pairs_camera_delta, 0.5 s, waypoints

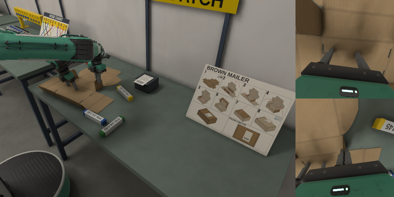R -320 -114 1330, -4 85 52, 87 29 -41, 3. L -501 -79 1367, 13 69 71, 80 35 -49, 72. Base. Camera 758, -1 -81 -59

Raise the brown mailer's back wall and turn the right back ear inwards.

R: position x=-10 y=+8 z=-19 rotation rx=-3.3 ry=-0.3 rz=+2.3 grip=+1 | L: position x=+0 y=+8 z=+7 rotation rx=-0.5 ry=+0.3 rz=-0.1 grip=-1 | base forward=+0 left=+0 turn_left=+0.0
